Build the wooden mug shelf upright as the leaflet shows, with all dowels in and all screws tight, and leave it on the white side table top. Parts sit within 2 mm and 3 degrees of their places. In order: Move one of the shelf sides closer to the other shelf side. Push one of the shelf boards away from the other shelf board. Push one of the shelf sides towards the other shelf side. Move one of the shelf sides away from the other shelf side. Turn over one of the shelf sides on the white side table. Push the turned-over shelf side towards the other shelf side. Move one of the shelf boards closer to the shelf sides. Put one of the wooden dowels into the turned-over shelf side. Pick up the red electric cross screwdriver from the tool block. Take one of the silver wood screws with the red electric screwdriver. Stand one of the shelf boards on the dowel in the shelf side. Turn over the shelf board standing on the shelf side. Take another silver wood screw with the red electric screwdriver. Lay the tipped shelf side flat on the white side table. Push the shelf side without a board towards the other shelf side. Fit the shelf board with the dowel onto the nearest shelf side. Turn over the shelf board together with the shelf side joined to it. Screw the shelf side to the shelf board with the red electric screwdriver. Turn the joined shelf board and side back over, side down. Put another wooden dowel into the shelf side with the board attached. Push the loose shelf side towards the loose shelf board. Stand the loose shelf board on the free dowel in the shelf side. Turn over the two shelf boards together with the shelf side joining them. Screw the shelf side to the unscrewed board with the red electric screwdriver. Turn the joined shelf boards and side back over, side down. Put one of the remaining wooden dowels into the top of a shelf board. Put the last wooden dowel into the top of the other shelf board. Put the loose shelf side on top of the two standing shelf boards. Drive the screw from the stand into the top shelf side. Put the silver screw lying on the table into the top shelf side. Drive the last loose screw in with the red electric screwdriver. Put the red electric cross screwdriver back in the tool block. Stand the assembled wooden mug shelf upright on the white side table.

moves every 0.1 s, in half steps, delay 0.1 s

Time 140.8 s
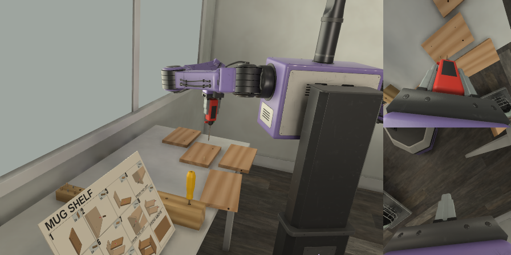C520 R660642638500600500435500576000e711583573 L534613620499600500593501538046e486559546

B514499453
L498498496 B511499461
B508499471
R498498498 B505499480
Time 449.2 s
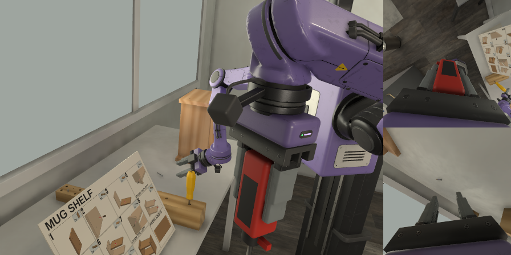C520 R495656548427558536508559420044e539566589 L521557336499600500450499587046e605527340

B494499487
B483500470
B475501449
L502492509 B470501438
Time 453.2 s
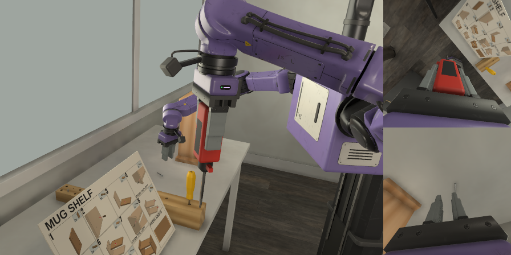C520 R482654568496599511430504429024e558566590 L509556386498600500471499596046e583523350

R462574493482518494500
R480568498490510498500
R492542498
hold
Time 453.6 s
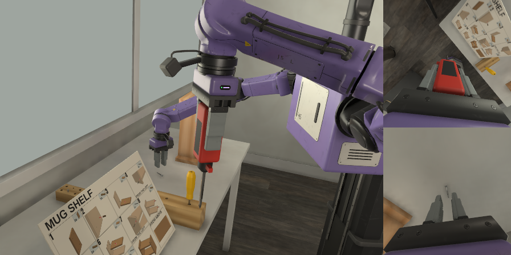C520 R475663567500600500423500437024e551573580 L509556386498600500471499596046e583523350

hold
R502500502500500500500
hold
hold
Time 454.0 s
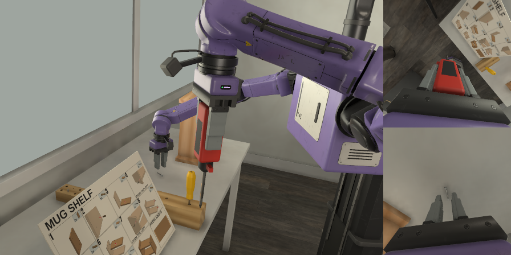C520 R476664567500600500423500437024e551574579 L509556386498600500471499596046e583523350

hold
R500514502500498500500
R500530502500496500500
R502544502
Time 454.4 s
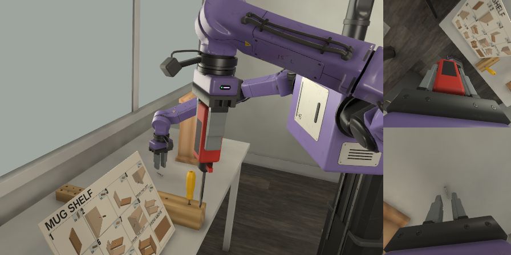C520 R475665567500600500423500436024e551574579 L509556386498600500471499596046e583523350

R502546500
R502542502500498500500
R500532500
R502522502
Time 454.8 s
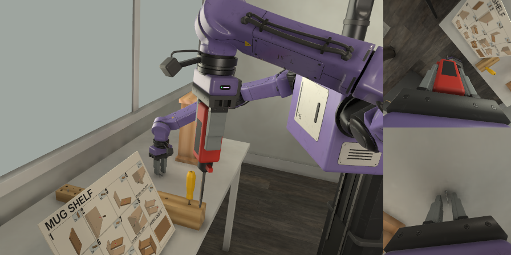C520 R475672567500600500424500435024e549578575 L509556386498600500471499596046e583523350

hold
hold
R500502500
hold
hold
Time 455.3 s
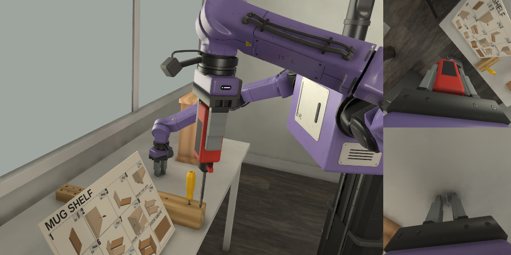C520 R476674567500600500424500435024e549579573 L509556386498600500471499596046e583523350

hold
R500500500
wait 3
R502498500500500500497
R502496500
R502496500500500500497
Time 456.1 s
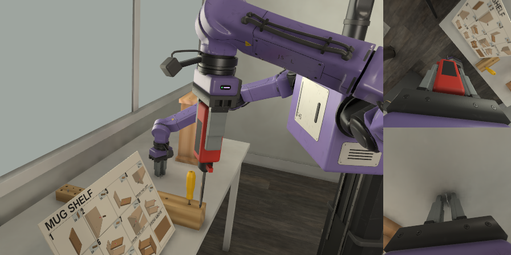C520 R476674567500600500424500435021e549579573 L509556386498600500471499596046e583523350

hold
R500498500500500500497
hold
R500500500500500500497
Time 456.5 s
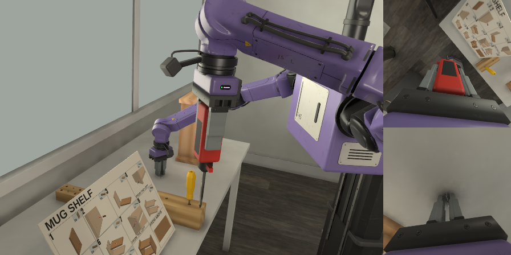C520 R476673567500600500424500435015e549579574 L509556386498600500471499596046e583523350

hold
R500500500500500500497
hold
R500498500500500500497
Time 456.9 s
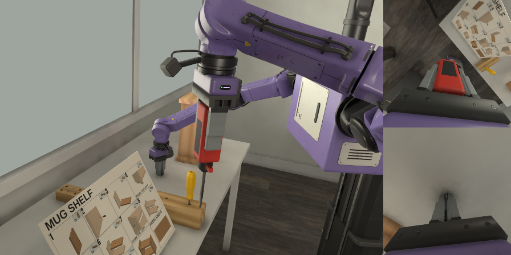C520 R476674567500600500424500435008e549579574 L509556386498600500471499596046e583523350

hold
hold
R502500502
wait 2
R502502500
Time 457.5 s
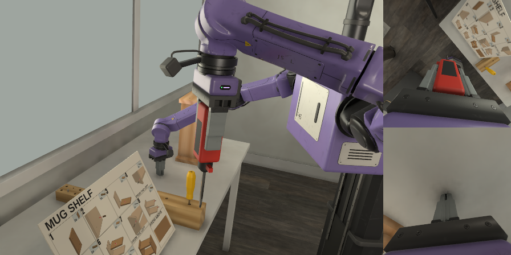C520 R476673567500600500424500435003e549578574 L509556386498600500471499596046e583523350

hold
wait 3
R500460500
R504424498e517464546
R524406484500500502500
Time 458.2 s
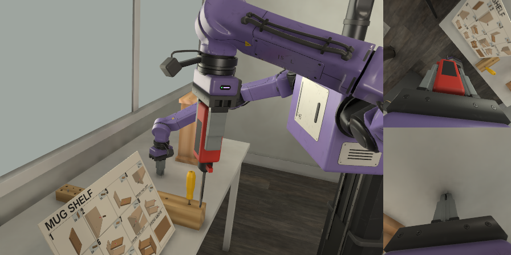C520 R476671567500600500424500435003e549578575 L509556386498600500471499596046e583523350

R555420469
R581446451
R599472442
R607488436
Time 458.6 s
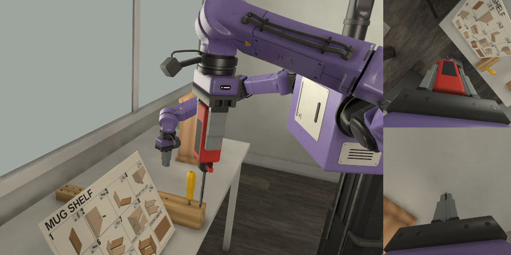C520 R484659562499600500424499435003e556571586 L509556386498600500471499596046e583523350

R611496434
R611498432
R613498432e542500529
R613498432
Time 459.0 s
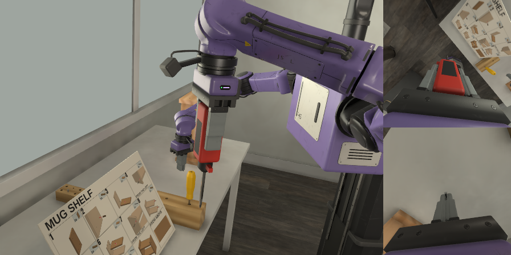C520 R501658552499600501424499435003e564568594 L509556386498600500471499596046e583523350

R605498434
R577498453
R544500473
hold
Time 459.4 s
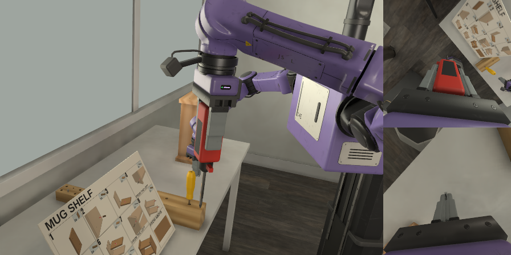C520 R516658542499600500424499435003e569568597 L509556386498600500471499596046e583523350

R504500498
hold
hold
B499500498
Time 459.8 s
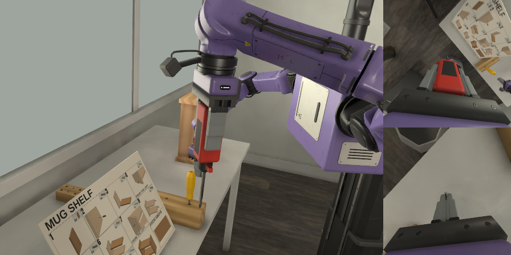C520 R517658541499600500424500435003e570568598 L509556386498600500471499596046e583523350

B497500490
B495500478
L502496504 B492500466
R504500504 B488500455
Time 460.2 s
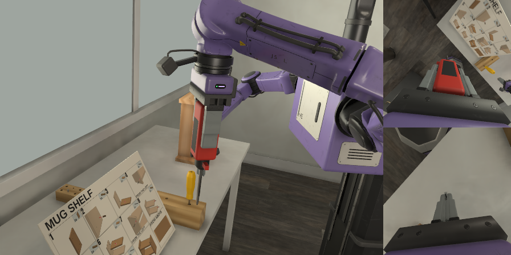C520 R521658545500600500422500438003e574568599 L507557390498600501475499597046e581523351

B485501445
L502496504 B484501436
B482501430
B480501425
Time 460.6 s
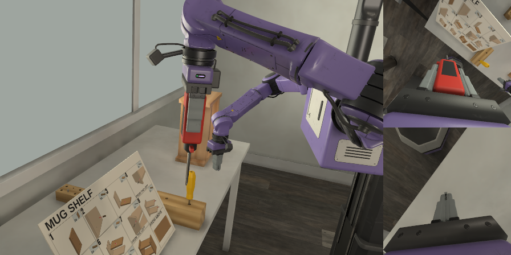C520 R541658561499600500413500451003e599568605 L501556411498600501491499600046e568523359

B479502420
R502498501 L502496501 B479502417
B478502417
B478502418
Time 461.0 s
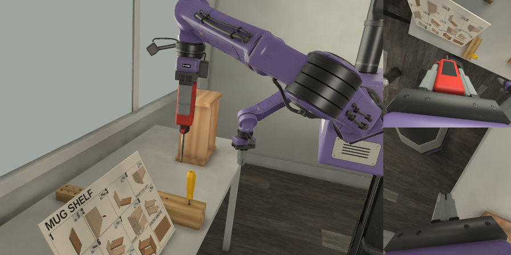C520 R571658577500600500404500473003e637568606 L498556440498600501514499599046e552523373

B479502420
B481502425
B482501433
L499498498 B484501441
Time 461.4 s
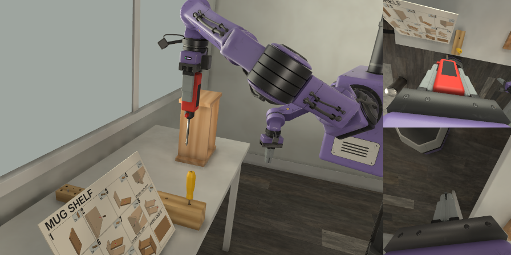C520 R604657585499600500400499495003e676568599 L502556468498600501536499593046e539523392

R499500498 B486501449
L499498496 B489501458
B492501469
R497500500 B495501481
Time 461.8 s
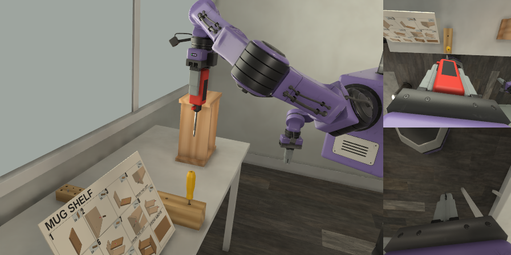C520 R625658586499600500400499509003e700568588 L508556485499600502549499587046e533523405

L499500499
R496500499 L498498496 B504500498
B513500497
B523500493
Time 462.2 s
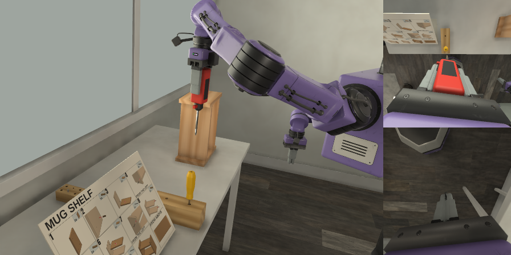C520 R628657587499600501401499512003e705568586 L508556488499600502551499586046e531523409

B532500489
B541500485
B549500483
B556499481
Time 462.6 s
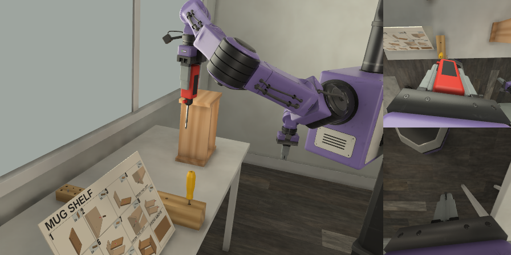C520 R621657598500600501401499515003e699568594 L499556503499600502553499585046e522523421

B562499479
L499500504 B566499479
R500502503 B569499479
B571499476
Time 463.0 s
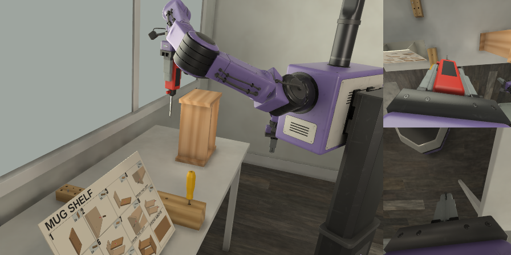C520 R612658619500600501402500521003e689568610 L483556531499600502558499581046e502523447

B572498477
B571498477
B569499479
B565499481
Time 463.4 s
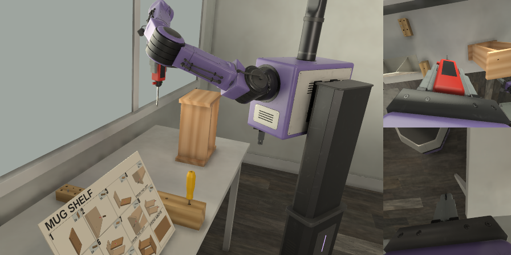C520 R602658644500600501404500527003e679568629 L468557566499600502564499577046e482523480

B560499481
B554499482
B547499485
B539499487
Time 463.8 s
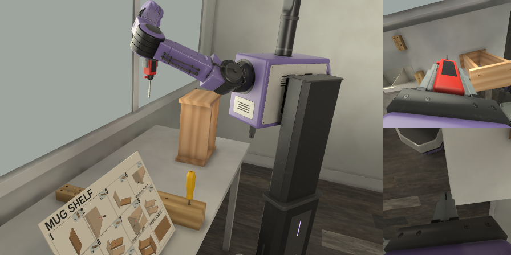C520 R595658665500600500405500532003e671568647 L457557594499600502568499574046e466523508

L504494493 B531499491
L504494493 B521500495
B511500498
hold
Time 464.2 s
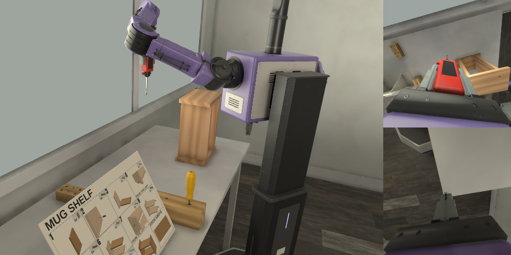C520 R593658675500600500406500535003e668568656 L453557608499600502570499572046e458523524

hold
hold
hold
hold
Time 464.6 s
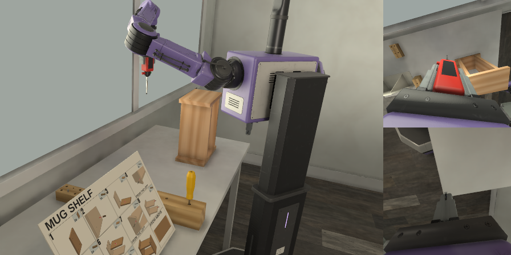C520 R593657675500600501406500535003e667568656 L453556607499600502570499572046e457523525

L472510468505492503500
L447520432510484506500
L425528401516478509500
L417532392516476509500
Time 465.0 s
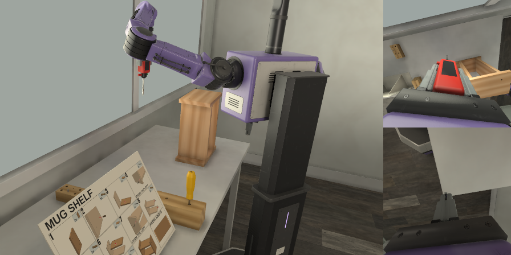C520 R593658675500600500406500535003e667568657 L448558602497600505566498575046e457526520

L415536391515476511500
L416538394515476511500
L420540394513480510500e527620433
L422542390509482508500
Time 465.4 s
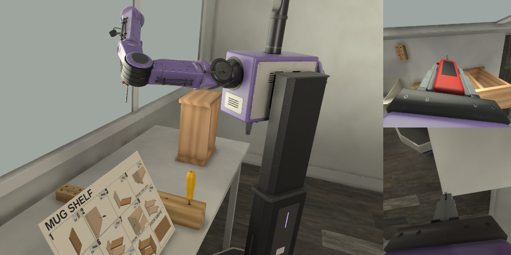C520 R593658675500600501406500535003e667568656 L434564584490598514556494583046e458545505

L425548385506486506500
L427552382502490504500
L431556384
L435560384497500501500
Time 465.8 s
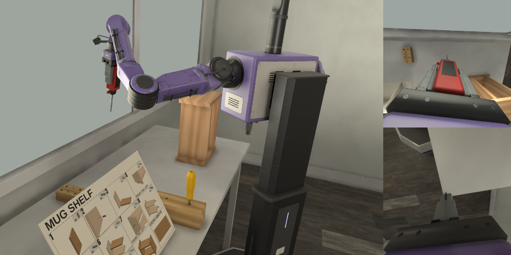C520 R593658675500600501406500535003e667568657 L422572566486597518550491586046e464561496

L440562384494504499500
L442566384492508498500
L447568384490512497500
L450572383490514494500
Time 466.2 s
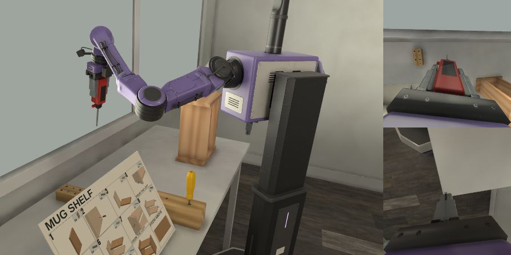C520 R593658675500600501406500535003e667568657 L412582548488598515552493585046e471569489

L451574384488518493500
L454576383486518492500
L456578384486520492500
L456578384486520492500
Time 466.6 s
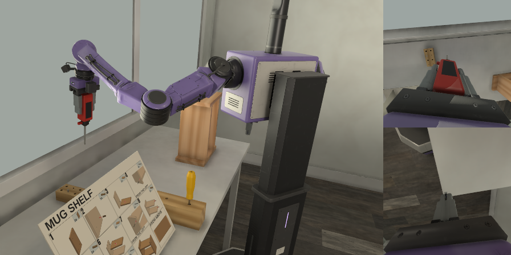C520 R593658675500600501406500535003e667568657 L404595530493599510560496580046e476570485

L458580388486520492500
L460582396485520494500
L467586414487516495500
L475586435490512497500
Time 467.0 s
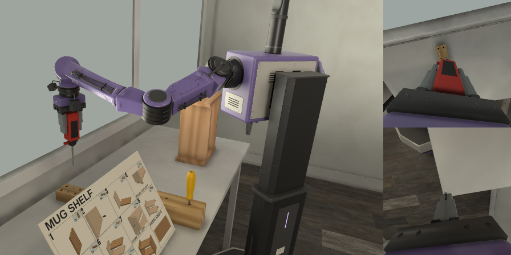C520 R593658675500600501406500535003e667568657 L398608513499600503568498573046e476569484

L485580461
L494570483
L499546495
L501524498
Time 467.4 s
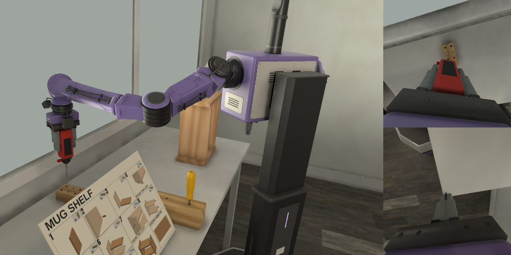C520 R593658675500600501406500535003e667568657 L395621506500600500571500571046e476571485

hold
hold
hold
L502500501
L502504501
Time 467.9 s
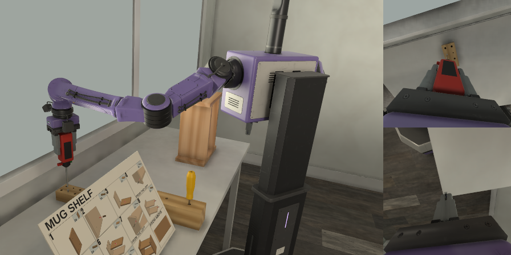C520 R593658675500600501406500535003e667568657 L395623506500600500571500571046e477573485

L503508499
L501508498
L501506498
L500504500
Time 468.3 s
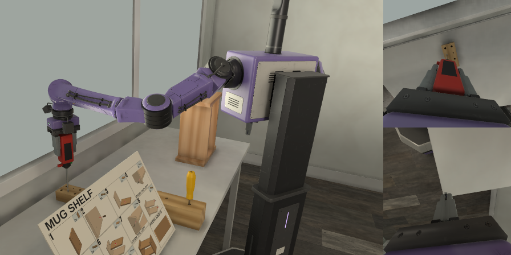C520 R593658675500600501406500535003e667568657 L395625506500600500571500571046e477573485

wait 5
L502496501
hold
hold
L502496501
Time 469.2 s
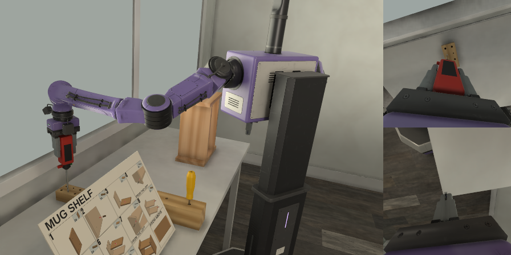C520 R593658675500600501406500535003e667568657 L395626506500600500571500571046e477574485

L502498501
L502502501
hold
L500502500
L500500500
L500502500
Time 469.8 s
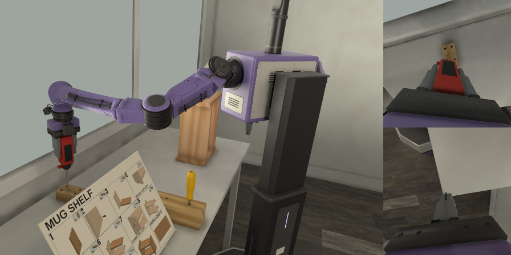C520 R593658675500600501406500535003e667568657 L395626506500600500571500571046e477574485

hold
L502500501
L502502501
hold
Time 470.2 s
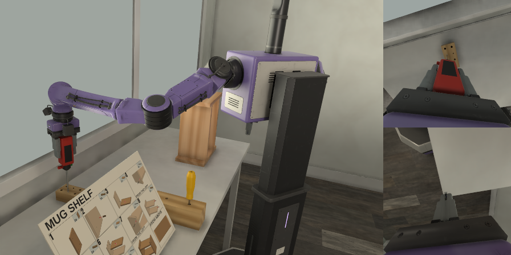C520 R593658675500600501406500535003e667568657 L395627506500600500571500571046e477574486

hold
hold
L500478500501500498500
L500454500
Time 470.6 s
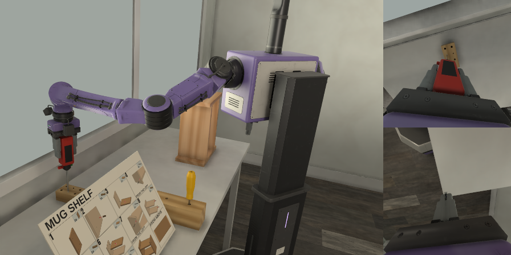C520 R593658675500600501406500535003e667568657 L395627506499600500571500571046e477574486

L499420502
L502398508
L513392538503502499500
L522396570504502500500
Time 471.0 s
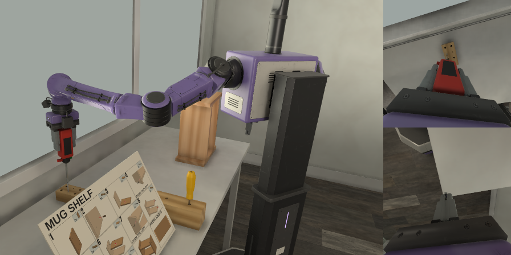C520 R593658675500600501406500535003e667568657 L395617506500600501571499571046e476570485

L531406599507500500500
L535412612509500501500
L538414619512500500500
L539416620512500500500
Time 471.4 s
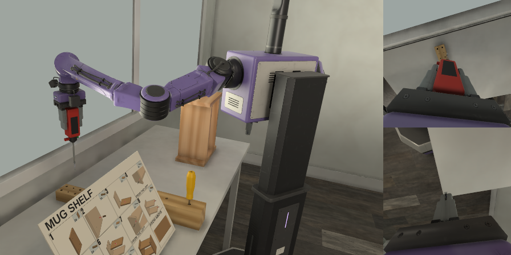C520 R593658675500600501406500535003e667568657 L399602519500600504571498570046e474566485

L541414621511500502500
L539416620511500502500
L539414620511500502500
L539416620512500500500
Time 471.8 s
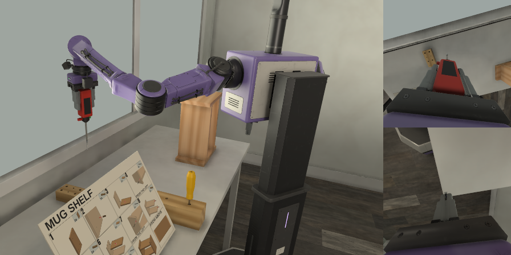C520 R593658675500600501406500535003e667568657 L405589538499600510571494570046e470563488

L542416619511500502500
L546416617511500502500
L550416614511500502500
L556418611509500501500
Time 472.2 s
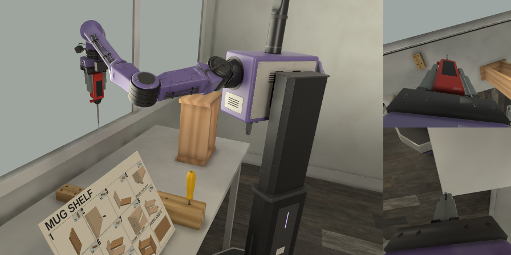C520 R593658675500600501406500535003e667568657 L411576557498599515571490570046e465558494

L564420609506500501500
L571422605506500501500
L580426602
L587430597
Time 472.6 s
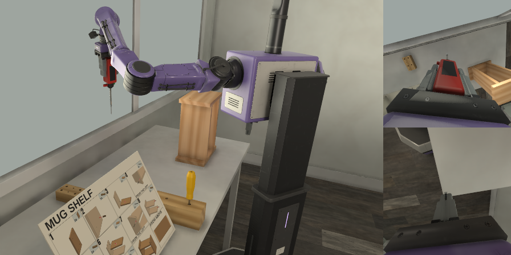C520 R593658675500600501406500535003e667568657 L421563575498598519571488569046e460550501

L596434590
L604438583498500499500
L611442576
L618448568494500499500
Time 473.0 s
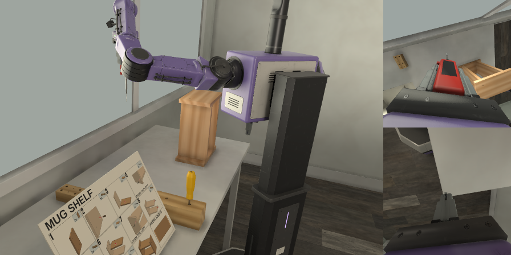C520 R593658675500600501406500535003e667568657 L435553590498598520571488569046e457541509

L626454559492500498500
L632458551491500499500
L636464544489500498500
L638468538489500498500
